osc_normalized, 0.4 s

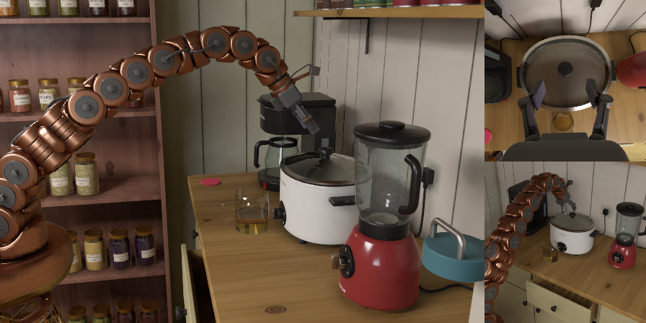R 765 -308 297, 51 -27 -81, -46 -89 1, 72. Camera -119 -1235 588, 55 78 -29, 81 -58 -1

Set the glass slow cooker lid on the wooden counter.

[0.102, -0.015, -0.075, -0.017, -0.039, -0.022, -0.51]
